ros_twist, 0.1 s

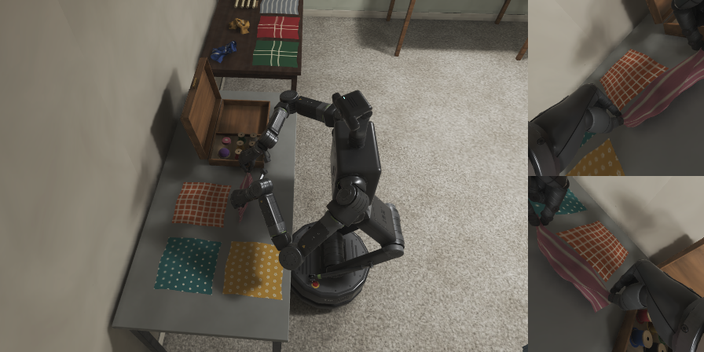R 473 -92 934, 3 1 -100, 98 19 3, 0, tips 15 38 125, 16 52 126, 6 45 63, -10 43 56, -22 42 51. L 482 111 932, 2 -1 -100, -98 20 -2, 0, tips 15 -40 125, 16 -54 126, 6 -45 63, -10 -43 56, -22 -42 51. Base. Camera 285 1045 2336, 6 -62 -78, -100 -7 -2

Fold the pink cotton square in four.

right_twist: {linear: {x: 0.061, y: 0.008, z: 0.040}, angular: {x: -0.01, y: -0.08, z: 0.00}}
right_gripper: {position: 0.000}
right_thumb: {thumb_x: 0.000, thumb_y: 0.000, thumb_z: 0.000}
right_index: {index_x: 0.000, index_y: 0.000, index_z: 0.000}
right_middle: {middle_x: 0.000, middle_y: 0.000, middle_z: 0.000}
right_ring: {ring_x: 0.000, ring_y: 0.000, ring_z: 0.000}
right_little: {little_x: 0.000, little_y: 0.000, little_z: 0.000}
left_twist: {linear: {x: 0.050, y: 0.015, z: 0.040}, angular: {x: 0.00, y: -0.11, z: 0.00}}
left_gripper: {position: 0.000}
left_thumb: {thumb_x: 0.000, thumb_y: 0.000, thumb_z: 0.000}
left_index: {index_x: 0.000, index_y: 0.000, index_z: 0.000}
left_middle: {middle_x: 0.000, middle_y: 0.000, middle_z: 0.000}
left_ring: {ring_x: 0.000, ring_y: 0.000, ring_z: 0.000}
left_little: {little_x: 0.000, little_y: 0.000, little_z: 0.000}
cmd_vel: {linear: {x: 0.000, y: 0.000}, angular: {z: 0.00}}
